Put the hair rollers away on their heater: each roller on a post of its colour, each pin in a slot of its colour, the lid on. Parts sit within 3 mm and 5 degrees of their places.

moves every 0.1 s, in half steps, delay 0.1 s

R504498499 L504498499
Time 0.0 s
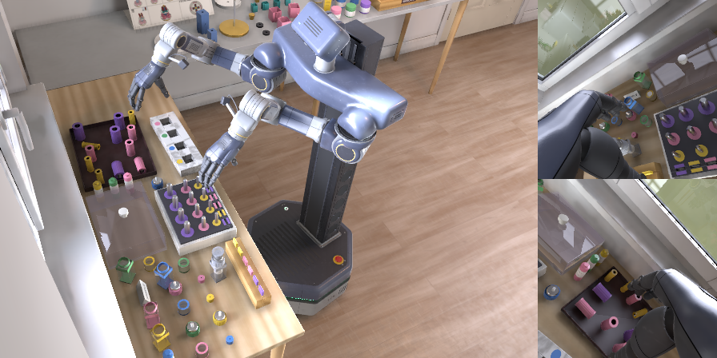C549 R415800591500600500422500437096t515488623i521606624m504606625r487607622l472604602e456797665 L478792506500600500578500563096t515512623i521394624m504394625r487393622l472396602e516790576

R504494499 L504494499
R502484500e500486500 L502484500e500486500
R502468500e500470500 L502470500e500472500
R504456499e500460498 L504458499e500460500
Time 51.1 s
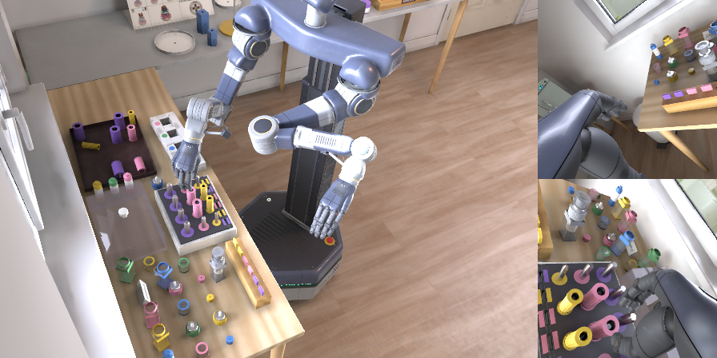C549 R454828526499600499467499406035t515522624i524572626m506572625r490540566l478539559e469825612 L557808476489598483554520582096t515512623i521394624m504394625r487393622l472396602e512777531

R489452508498504498500t500495501i500504500m500505500
R462470525490512492500t500493501i500506500m500507500
R433500543485520484500
R418518553482524481500t500497500
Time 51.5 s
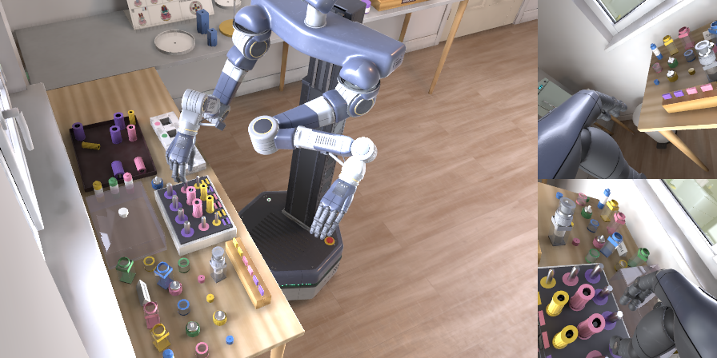C549 R448822530503600495461496408045t515517625i524576626m506577625r490540566l478539559e467823611 L557808476489598483554520582096t515512623i521394624m504394625r487393622l472396602e512777531

R417526556482524481500
R416528554482524481500
R418528551484524480500
R418528551484526480500
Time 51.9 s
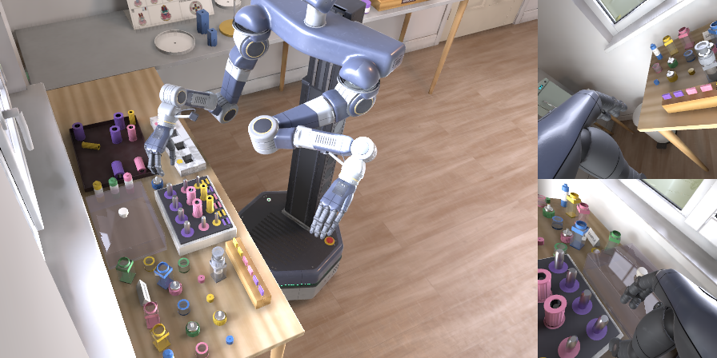C549 R430827541516597479444492417048t515516625i524578626m506579625r490540566l478539559e474827620 L557808476489598483554520582096t515512623i521394624m504394625r487393622l472396602e512777531

R420530553482526481500
R420530553483524483500
R420528553483524483500
R418528553483526483500
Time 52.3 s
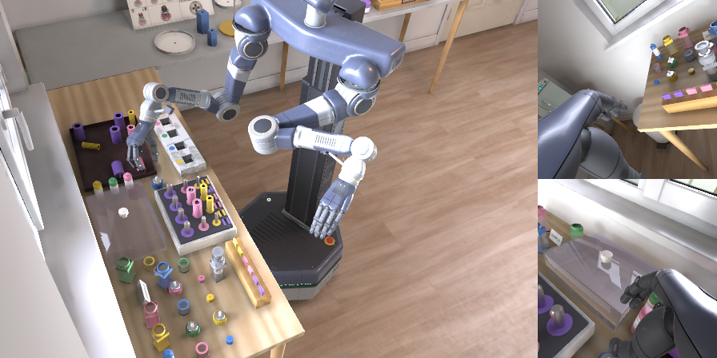C549 R412834551524590464429491431048t515516625i524578626m506579625r490540566l478539559e476828623 L557808476489598483554520582096t515512623i521394624m504394625r487393622l472396602e512777531

R420528553484526480500
R422528553484524480500
R420528553483524483500
R422530551483526483500
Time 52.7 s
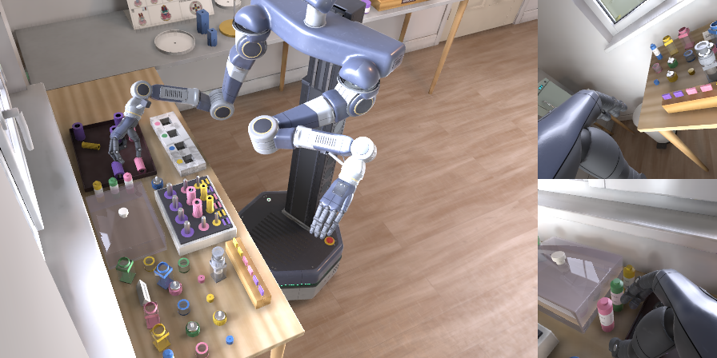C549 R394840562529580448416495446048t515516625i524578626m506579625r490540566l478539559e472827624 L557808476489598483554520582096t515512623i521394624m504394625r487393622l472396602e512777531

R427532548485524482500e465486510
R450538536490516488500
R475540519495510495500
R493526505
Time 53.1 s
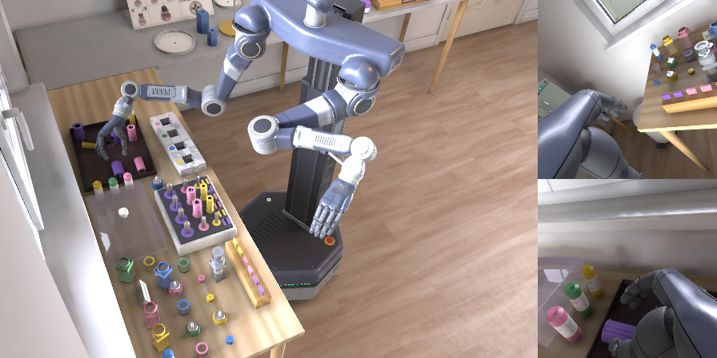C549 R380848571529571436409500459048t515516625i524578626m506579625r490540566l478539559e465824625 L556808476489598483554520582096t515512623i521394624m504394625r487393622l472396602e512777531

hold
R504498499
hold
hold
hold
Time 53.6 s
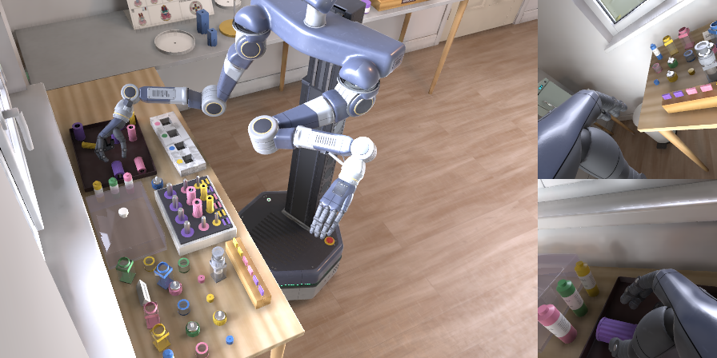C549 R380850571528571435408500461048t515516625i524578626m506579625r490540566l478539559e465824625 L557808476489598483554520582096t515512623i521394624m504394625r487393622l472396602e512777531

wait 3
R504522499
R504546499
R502554500
R502548500
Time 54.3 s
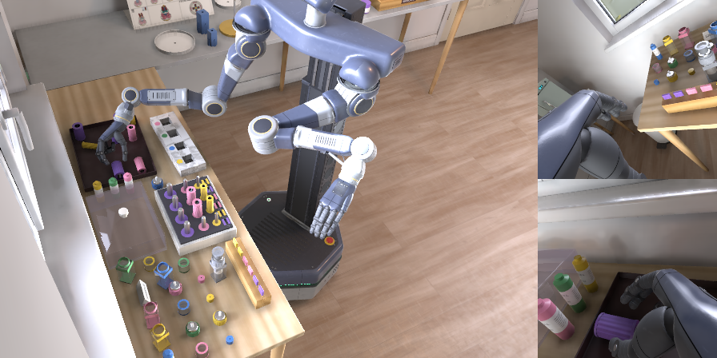C549 R380855570528571435408500460048t515516625i524578626m506579625r490540566l478539559e466824625 L557808476489598483554520582096t515512623i521394624m504394625r487393622l472396602e512777531

R502528502
R502508502
hold
Rt500505500i500495500m500496500
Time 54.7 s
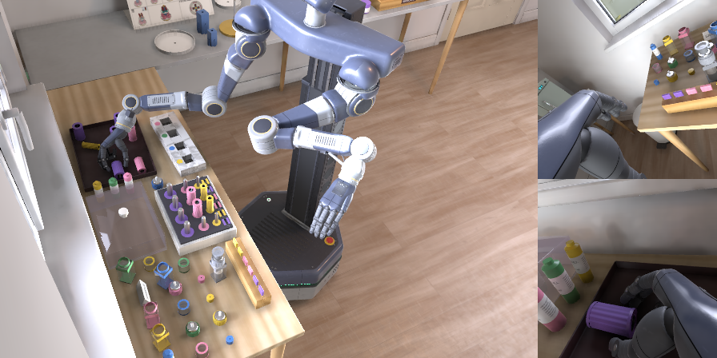C549 R380862571528571435408500460048t515516625i524578626m506579625r490540566l478539559e466824625 L557808476489598483554520582096t515512623i521394624m504394625r487393622l472396602e512777531

Rt500512500i500488500m500488500
Ri500492500m500488500
Rt500505500i500493500m500495500
Rt501505499i499496499m500499499
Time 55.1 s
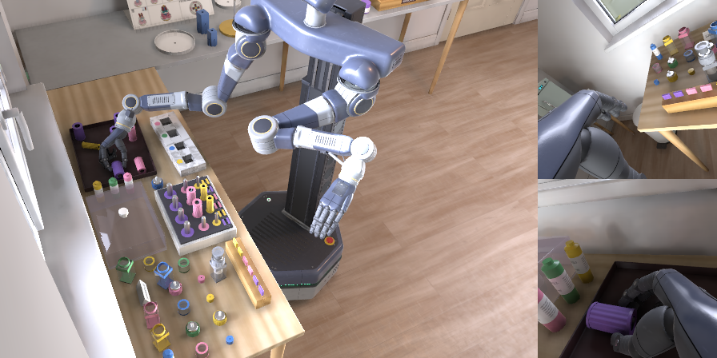C549 R380862570528571435408500461033t515522625i524570626m507570626r490540566l478539559e466824625 L557808476489598483554520582096t515512623i521394624m504394625r487393622l472396602e512777531

Rt501513497i499492498m500496498r500500498l501500499
Rt502521494i498490497m499492497r500500497l501500497
Rt502522494i499489497m499491497
R502494502t503522494i498487497m499490497r500500497
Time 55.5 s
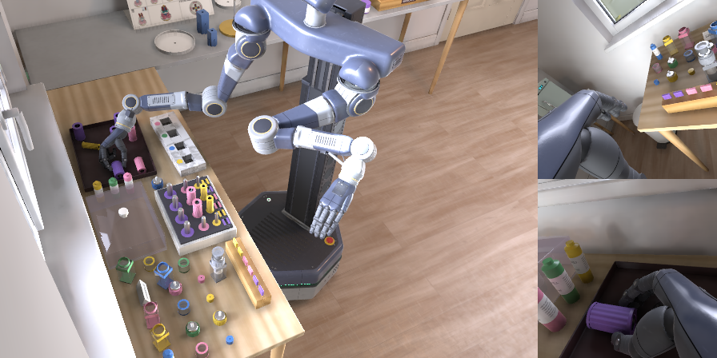C549 R380862570528571435408500461032t514524624i524570626m506570625r490540564l479539557e466824625 L557808476489598483554520582096t515512623i521394624m504394625r487393622l472396602e512777531

R502468500r500500497l500500498
R502440500t503521494m500490497l500500498
R507414495502498502500r500500497l500501498
R514400487505496505500
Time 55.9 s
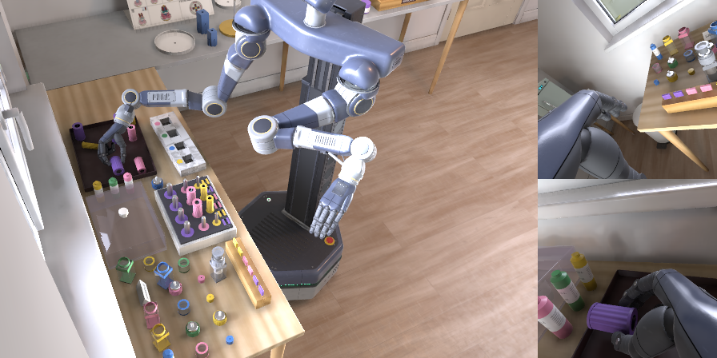C549 R380853570528571435408500461031t514524624i524570626m506569625r490540561l479539555e466825625 L557808476489598483554520582096t515512623i521394624m504394625r487393622l472396602e512777531

R526398475512492508500r500501497l500501498
R538408463516488511500
R548428449521486515500
R554450441524484518500r499501498l500501498
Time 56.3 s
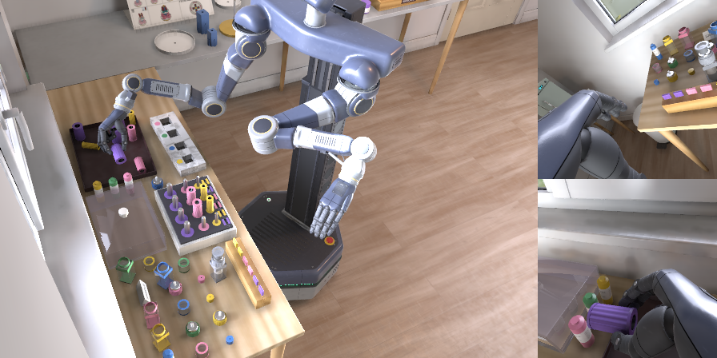C549 R386833564526579445411498455031t514524624i524570626m506569625r491541558l478541553e465824624 L557808476489598483554520582096t515512623i521394624m504394625r487393622l472396602e512777531

R556470439526482520500
R558482441526482520500e496498491
R558488441524484520500t502521494r500502499e496498491
R560490440524484520500
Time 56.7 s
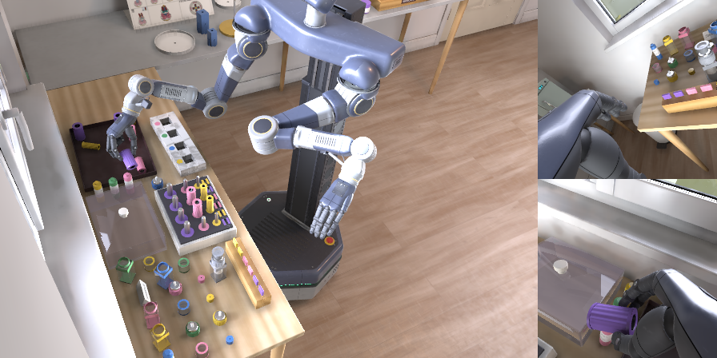C549 R398828552519592465418495443031t514524624i524570626m506569625r490542556l478542551e465824621 L557808476489598483554520582096t515512623i521394624m504394625r487393622l472396602e512777531

R560490438524482520500
R560488438522482522500
R560490440522484522500
R560490440522484522500
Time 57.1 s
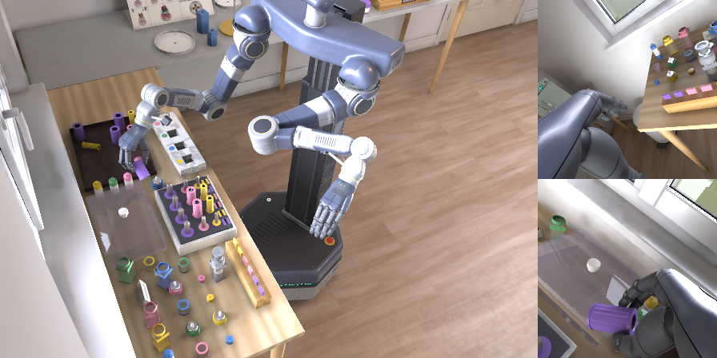C549 R410826539507598484427494432031t514524624i524569626m506569625r490543555l478542551e464823617 L557808476489598483554520582096t515512623i521394624m504394625r487393622l472396602e512777531

R560490440521484525500
R562492440521484525500
R562492440521484525500
R560492440521484525500
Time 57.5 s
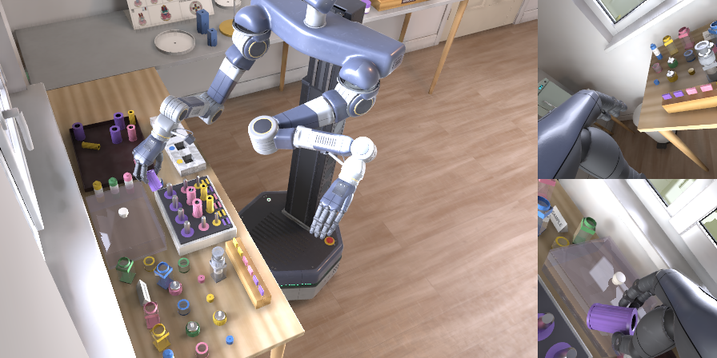C549 R423825526490599500437494423031t514524624i524569626m506569625r490543555l478542551e461820610 L557808476489598483554520582096t515512623i521394624m504394625r487393622l472396602e512777531

R561492442519484527500e483472452
R561492442519484527500
R561494444519484527500
R561494442517484525500
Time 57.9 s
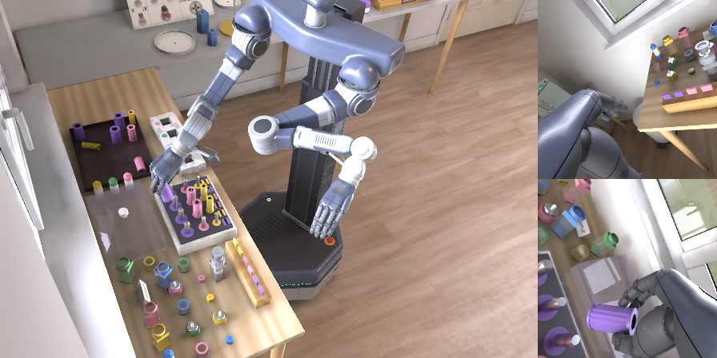C549 R435823513469594513448494415031t514524624i524569626m506569625r490543555l478542551e458815599 L557808476489598483554520582096t515512623i521394624m504394625r487393622l472396602e512777531

R561494442517484525500
R561494444517484527500
R559494447517484527500
R554496450515484526500
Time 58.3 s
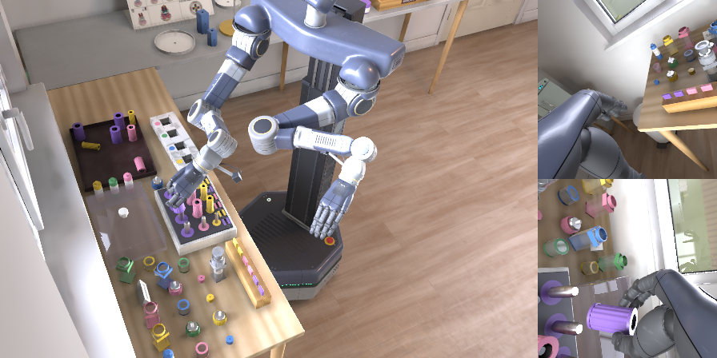C549 R447822501449583520460497409031t514524624i524569626m506569625r490543555l478542551e460808585 L557808476489598483554520582096t515512623i521394624m504394625r487393622l472396602e512777531

R542510462511488518500
R526522477506492511500
R513518492503494506500
R504506499500498502500
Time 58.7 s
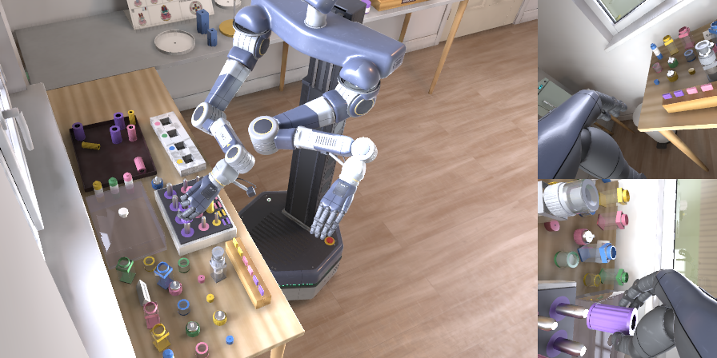C549 R455824493437575522467500406031t514524624i524569626m506569625r490543555l478542551e465804577 L557808476489598483554520582096t515512623i521394624m504394625r487393622l472396602e512777531

hold
hold
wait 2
R499498504
hold
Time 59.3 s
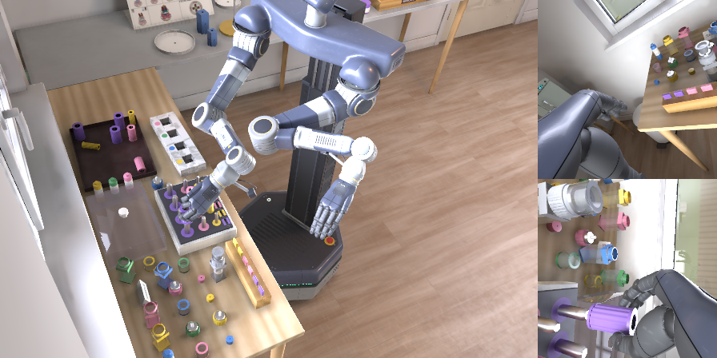C549 R455825493437574522468500405031t514524624i524569626m506569625r490543555l478542551e465804577 L557808476489598483554520582096t515512623i521394624m504394625r487393622l472396602e512777531

R499500504
hold
hold
hold
R501512504498500502500
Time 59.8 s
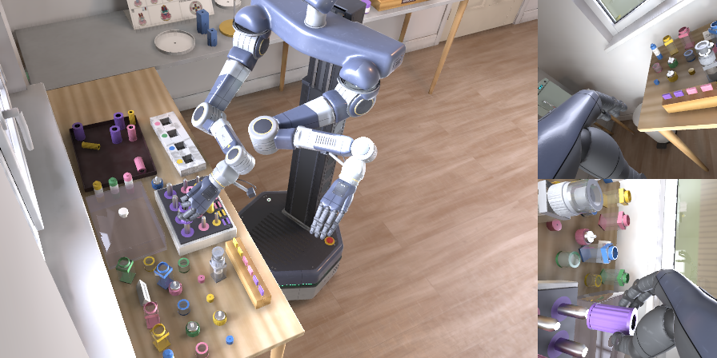C549 R454825493437574522467500405031t514524624i524569626m506569625r490543555l478542551e465804577 L557808476489598483554520582096t515512623i521394624m504394625r487393622l472396602e512777531

R499526504496500503500
R499532504496500503500
R498530502
R500540502e501506506
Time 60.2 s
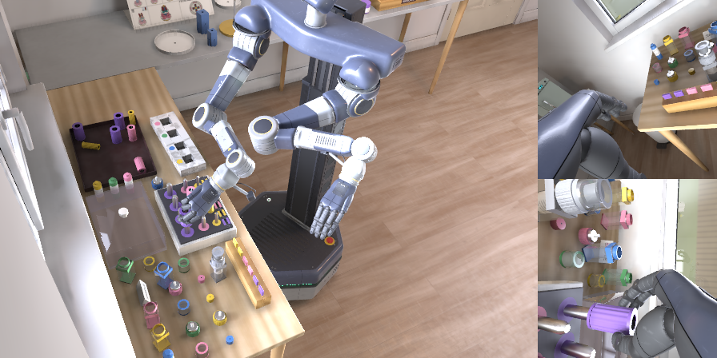C549 R454829494435574520467498405031t514524624i524569626m506569625r490543555l478542551e466806579 L557808476489598483554520582096t515512623i521394624m504394625r487393622l472396602e512777531

R502548502
R500544502
R500534502
R500518502
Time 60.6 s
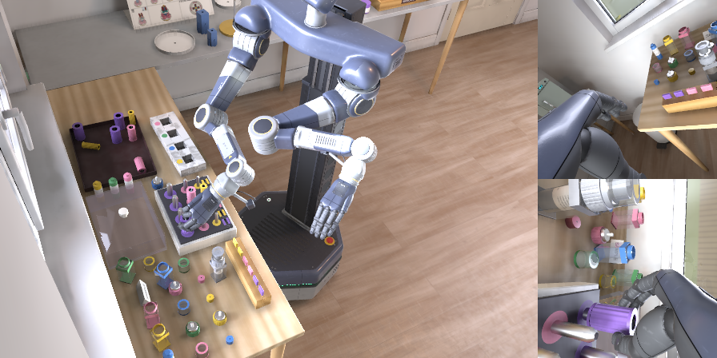C549 R454839493435573520467497406031t514524624i524569626m506569625r490543555l478542551e466808581 L557808476489598483554520582096t515512623i521394624m504394625r487393622l472396602e512777531

hold
hold
Rt502516496i499490497m500493498
Rt501505499i500497499m500498499 L500498502
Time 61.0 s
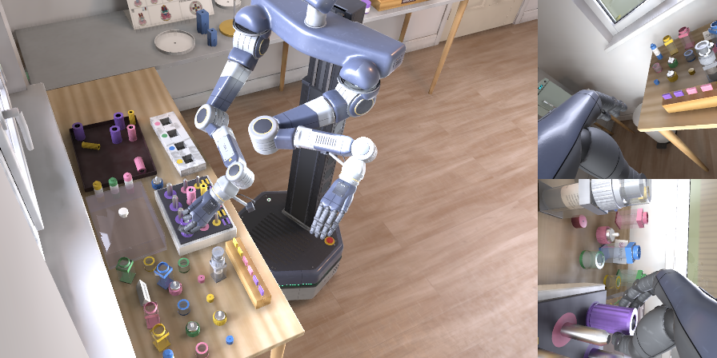C549 R454841493435573520467497405031t514523624i524569626m506569625r490543555l478542551e467809581 L557808476489598483554520582096t515512623i521394624m504394625r487393622l472396602e512777531

Rt500499500i500501500m500501500
Rt500498500i500502500m500502500
Rt500497500i500503500m500503500
Rt500496500i500504500m500504500
Rt501497500i500505500m500504500r500498504l500499504
Ri500503500l500499503
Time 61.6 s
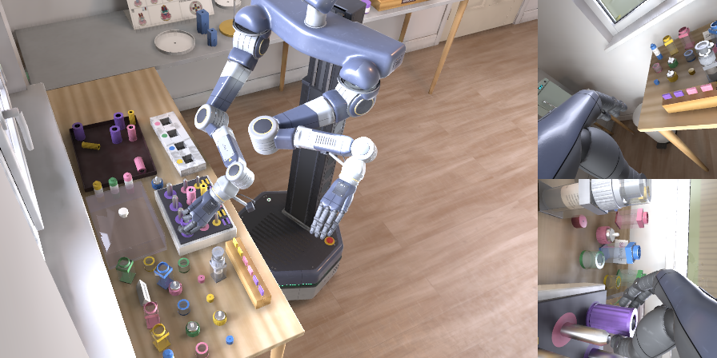C549 R454841493435574520467497405039t514519624i524573626m506573625r490543555l478542551e467809581 L557808476489598483554520582096t515512623i521394624m504394625r487393622l472396602e512777531

Rt501500500r500498507l501498506
Rl500499503
R500494502r500500502l500500503
R501470504r500500502l500500502
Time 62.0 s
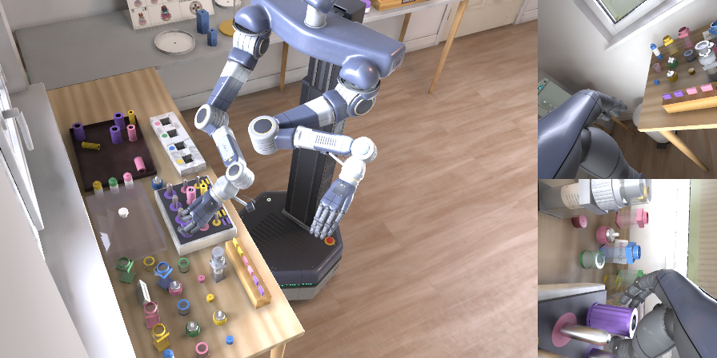C549 R454841493435574520467497405043t515518624i524576626m506575625r490541562l478540556e467809581 L557808476489598483554520582096t515512623i521394624m504394625r487393622l472396602e512777531

R497440507498502498500t500501500i500499500m500499500r500500502
R487422521494504491500
R476422537491508483500r500500502l501500501
R465448551487512476500
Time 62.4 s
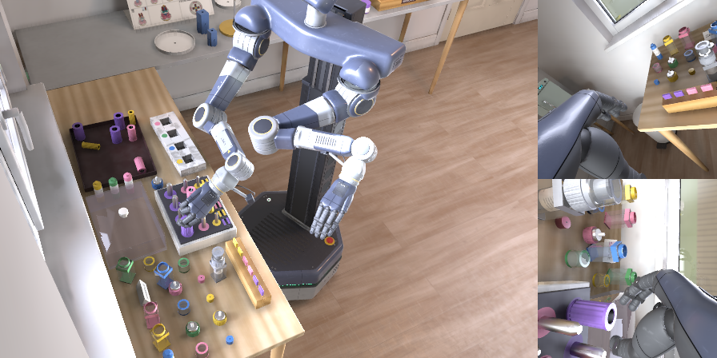C549 R453833494436575520467497406042t515518624i524575626m506575625r490541564l478540558e465808581 L557808476489598483554520582096t515512623i521394624m504394625r487393622l472396602e512777531

R458480558485514472500r500499501e477522551
R456502563482516471500e485530562
R458512562482516471500e496536566
R458514562482516471500
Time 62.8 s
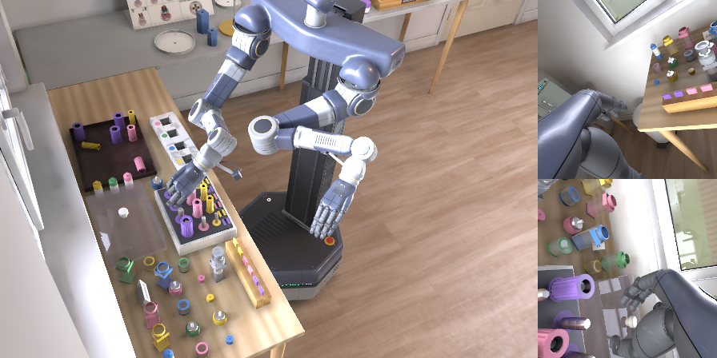C549 R445825507456589515456493410041t515519624i524575626m506574625r490540566l479540559e460812592 L557808476489598483554520582096t515512623i521394624m504394625r487393622l472396602e512777531

R456514563481516473500l500499501
R456514563481514473500
R459516564481514473500
R459516564479514473500
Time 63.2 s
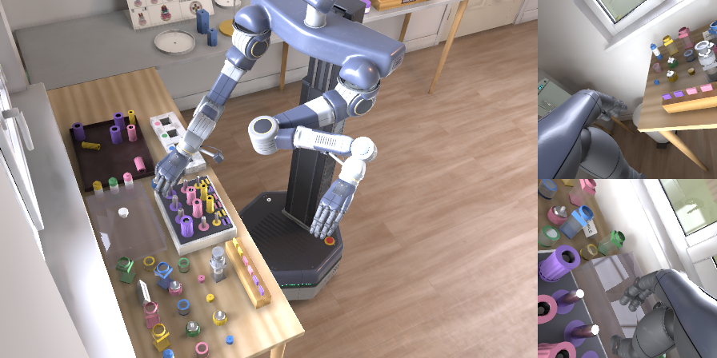C549 R436829520478597505445492417041t515519624i524575626m506574625r490540566l479539560e463821606 L557808476489598483554520582096t515512623i521394624m504394625r487393622l472396602e512777531

R458516562479514473500
R458516562477514474500
R459516564477514476500
R459516564477514476500
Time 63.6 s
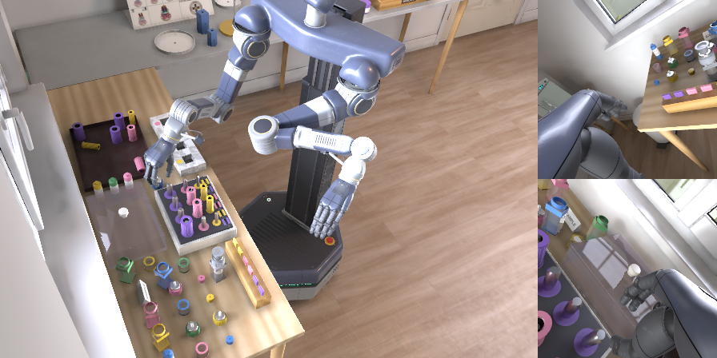C549 R428833533498599490434491425041t515519624i524575626m506574625r490540566l479539560e472827618 L557808476489598483554520582096t515512623i521394624m504394625r487393622l472396602e512777531

R459516564477514476500
R459518564477514476500
R459518564475514476500
R459518564475514476500
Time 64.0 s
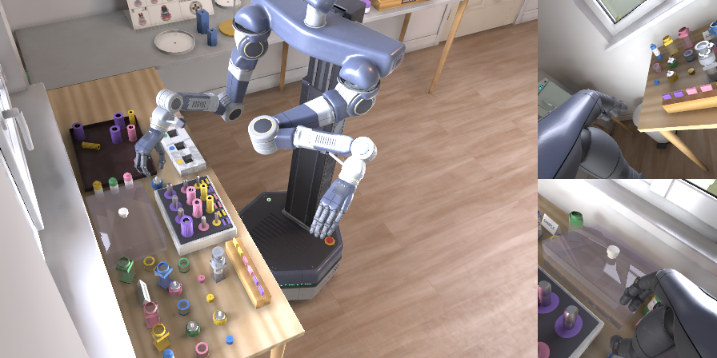C549 R419836546514595472425492434041t515519624i524575626m506574625r490540566l479539560e480829624 L557808476489598483554520582096t515512623i521394624m504394625r487393622l472396602e512777531

R461518564475514476500
R461518564474514478500
R461520564474514478500
R463520564474514478500
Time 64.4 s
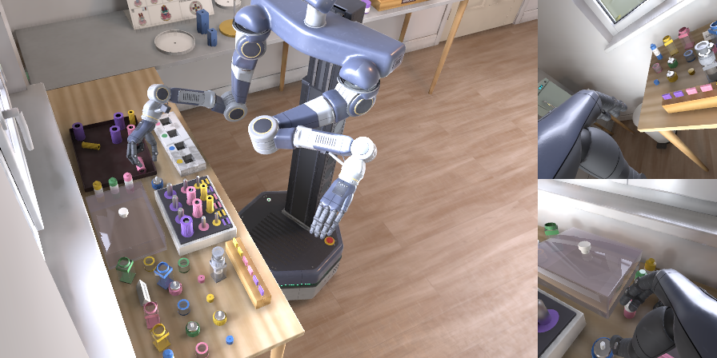C549 R410840559526584452417494444041t515519624i524575626m506574625r490540566l479539560e484830626 L557808476489598483554520582096t515512623i521394624m504394625r487393622l472396602e512777531

R463518564474514478500
R463520564474516480500
R464524559474514482500e486496513
R475534543481510485500
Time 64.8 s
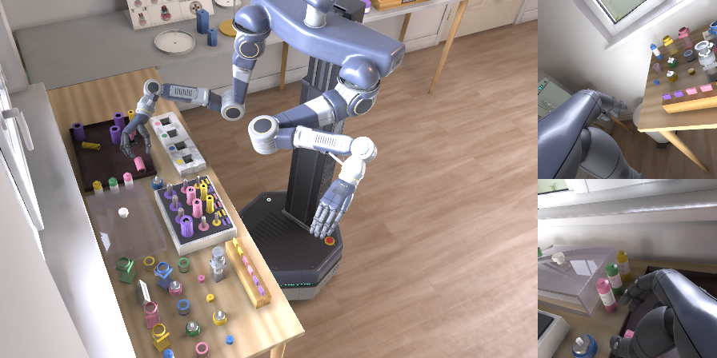C549 R402844573532567433411497455041t515519624i524575626m506574625r490540566l479539560e483830627 L557808476489598483554520582096t515512623i521394624m504394625r487393622l472396602e512777531

R487540527490506492500
R496526511495504497500
hold
hold
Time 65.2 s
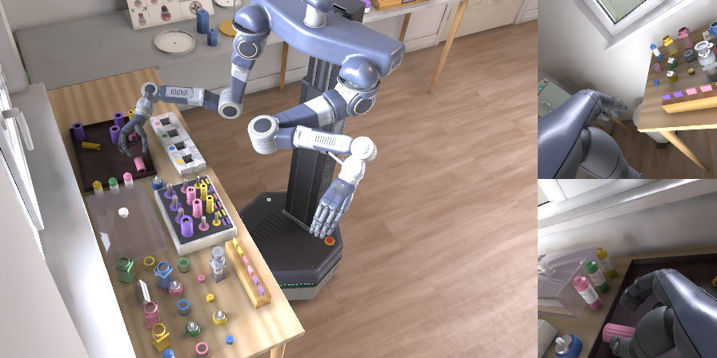C549 R398851579533557425408500460041t515519624i524575626m506574625r490540566l479539560e481829629 L557808476489598483554520582096t515512623i521394624m504394625r487393622l472396602e512777531

hold
hold
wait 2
R504498499
hold
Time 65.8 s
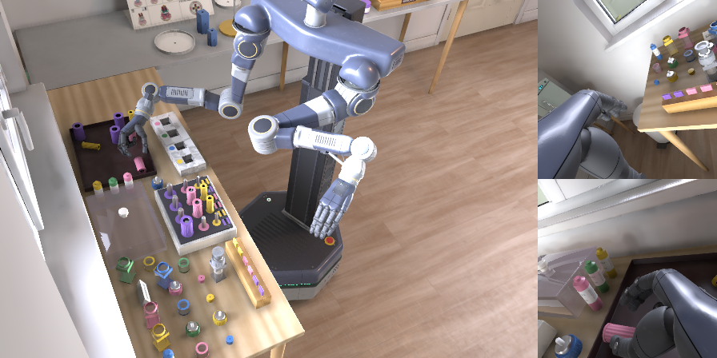C549 R398851579533557425408500460041t515519624i524575626m506574625r490540566l479539560e481830629 L557808476489598483554520582096t515512623i521394624m504394625r487393622l472396602e512777531

hold
hold
R502524500
R504548499500502500500
R504554501
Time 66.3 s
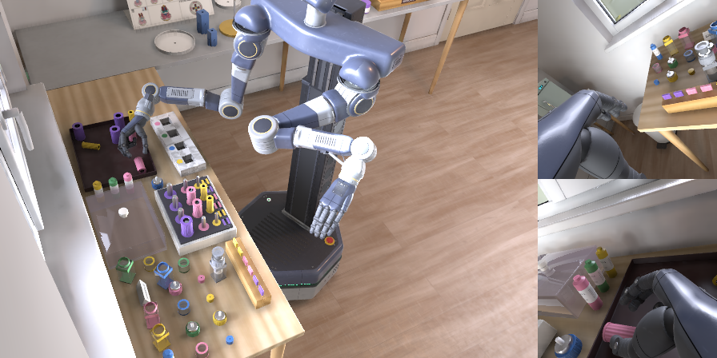C549 R398853579533557425408500460041t515519624i524575626m506574625r490540566l479539560e482830629 L557808476489598483554520582096t515512623i521394624m504394625r487393622l472396602e512777531

R502548502
R500528502
hold
R502500502
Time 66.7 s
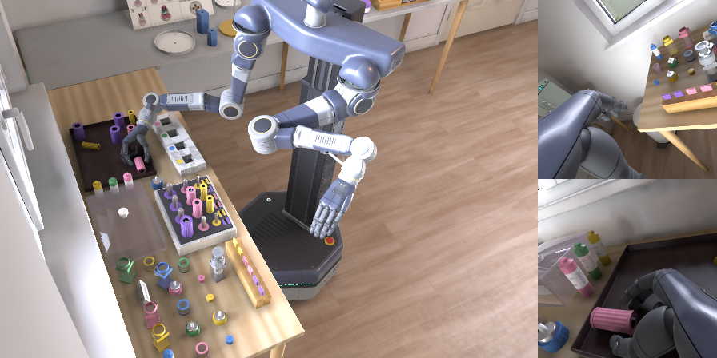C549 R398863579532557425408500460041t515519624i524575626m506574625r490540566l479539560e482830628 L557808476489598483554520582096t515512623i521394624m504394625r487393622l472396602e512777531

Rt500504500i500494500m500496500
Rt500512500i500487500m500488500
Rt500509500i500491500m500491500
Rt500506499i499497499m500497499l500501499
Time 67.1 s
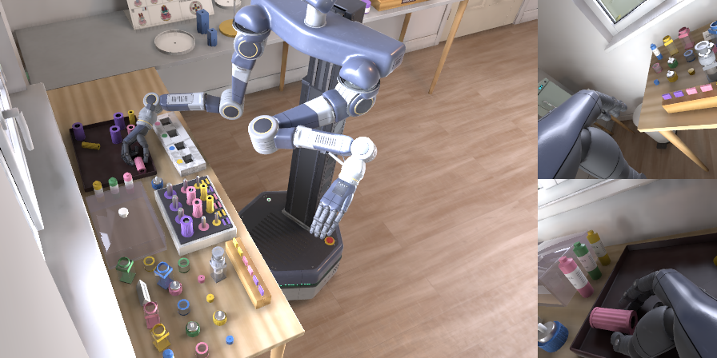C549 R398863579532558425408500461027t515525625i524567626m506567626r490540566l479539560e482830628 L557808476489598483554520582096t515512623i521394624m504394625r487393622l472396602e512777531

Rt501512497i499495498m500496498r500501498l500501498
Rt502520494i498491497m500493497r500500497l501500497
R502494500m500492497r500500497l501500497
R502470500t502519495i499489497m500490497r500500497
R502442500500500500500t501515496i499490497m500491497r500500497l500500498
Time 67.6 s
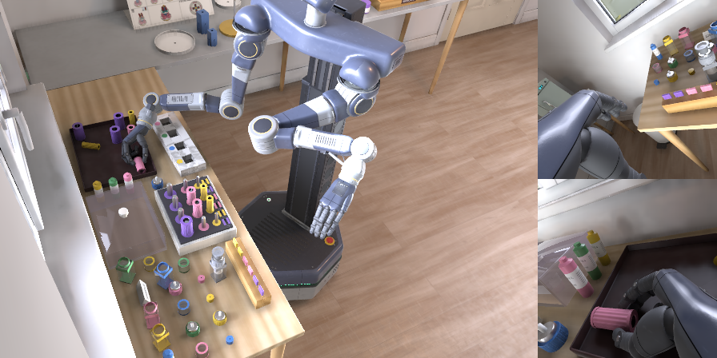C549 R398862579532558425408500461024t515528624i524567625m506567625r490540563l479539557e482830628 L557808476489598483554520582096t515512623i521394624m504394625r487393622l472396602e512777531

R506416497502498502500t501512497i499492498m500493498r500500497l500500498
R509400492503496504500t501514496r500500497l500500498
R515396483507494505500t501516495i499491497m499492497r500501497l500501498
R524398473510490508500t502518495m499491497l500501498
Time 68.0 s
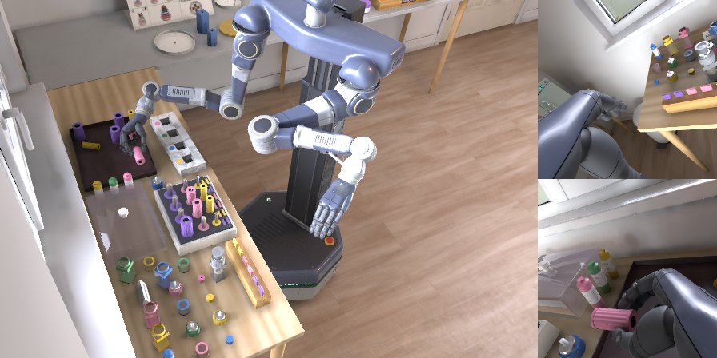C549 R399846578532559426409499459024t515527624i524566625m506567625r490540560l479539554e482830628 L557808476489598483554520582096t515512623i521394624m504394625r487393622l472396602e512777531

R535410459514486512500t502519494i498490497l500501498
R544426449519482515500r499501498
R549448444522478518500l500501499e478494502
R550466442522478518500
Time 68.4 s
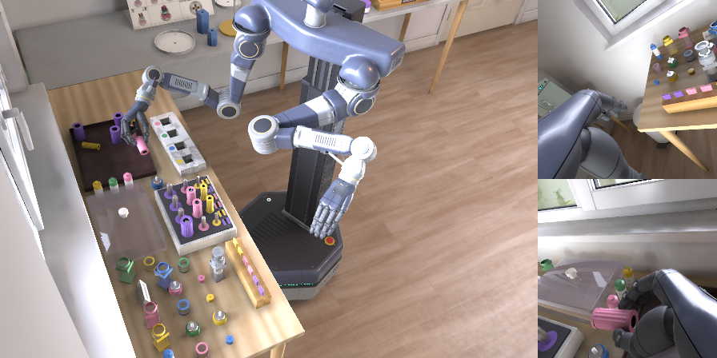C549 R406827570534570437413497451024t515528624i524566625m506566625r490541557l479541552e479829628 L557808476489598483554520582096t515512623i521394624m504394625r487393622l472396602e512777531

R550480442522478518500r500502499l500501499
R550488440520478521500t502516496i499491498m500492497
R550490440520478521500t501514496i499492498m500493497
R552490442520478521500t501513497i499493498m500494498
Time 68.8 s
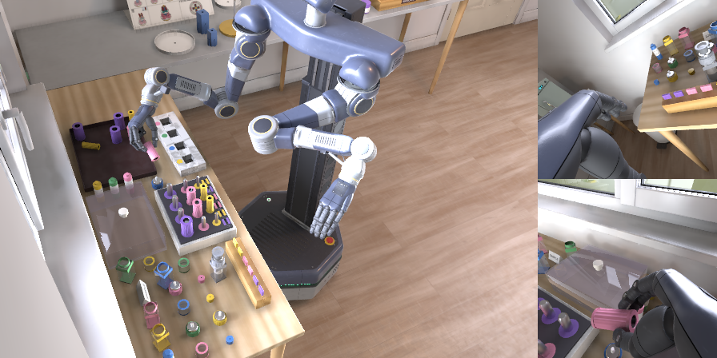C549 R416823558531584455423494436024t515528624i523566625m506566625r490543556l478542551e475828627 L557808476489598483554520582096t515512623i521394624m504394625r487393622l472396602e512777531

R554490441518480523500
R552490442518480523500
R554490441516478523500
R554492441516478523500
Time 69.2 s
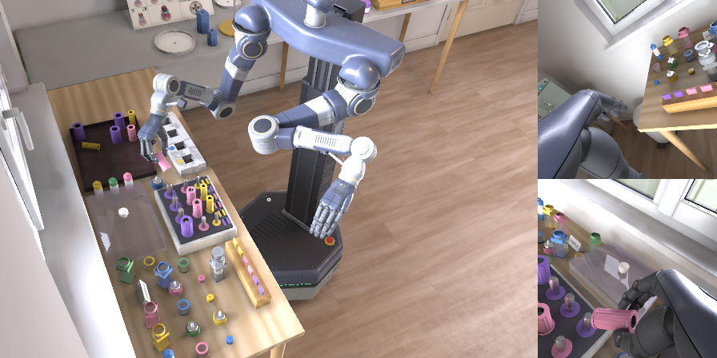C549 R426822547523593471434493425024t515527624i524566625m506566625r490543556l478542551e471826623 L557808476489598483554520582096t515512623i521394624m504394625r487393622l472396602e512777531

R554492441517480525500e465484474
R552492442515480526500
R553492444513480526500
R555492443513480526500
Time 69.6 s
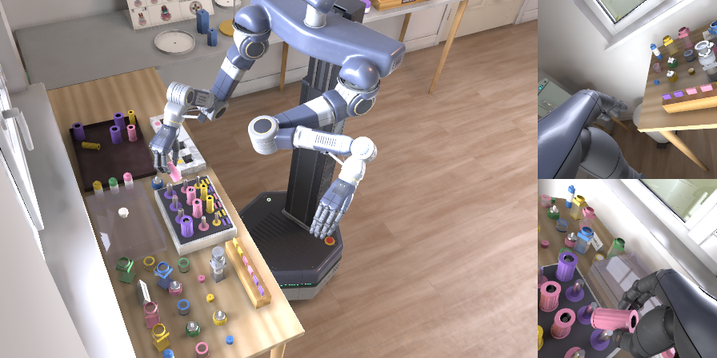C549 R438820532507599488450493414024t515527624i524566625m506566625r490543556l478542551e464823617 L557808476489598483554520582096t515512623i521394624m504394625r487393622l472396602e512777531

R557492443513480526500
R555494443513480528500
R555494443511480528500
R555494445511480526500
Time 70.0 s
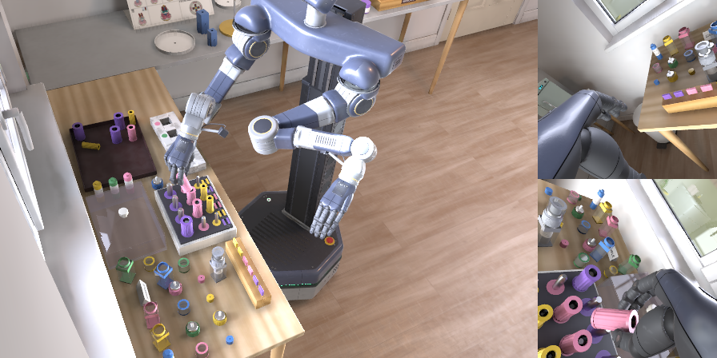C549 R449819520487599498465493406024t515527624i524566625m506566625r490543556l478542551e458818606 L557808476489598483554520582096t515512623i521394624m504394625r487393622l472396602e512777531

R553494446511478526500e485462440
R553494446511478528500
R554500448509480529500t500515496m500493498
R548510453507482525500t500514496m500494498
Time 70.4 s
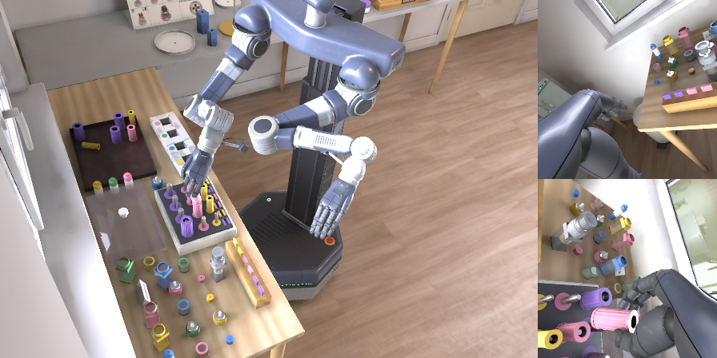C549 R460818508466594503482497402024t515527624i524566625m506566625r490543556l478542551e456810593 L557808476489598483554520582096t515512623i521394624m504394625r487393622l472396602e512777531

R535528467505486517500
R520540484504492509500
R508528497501496504500
R502510500
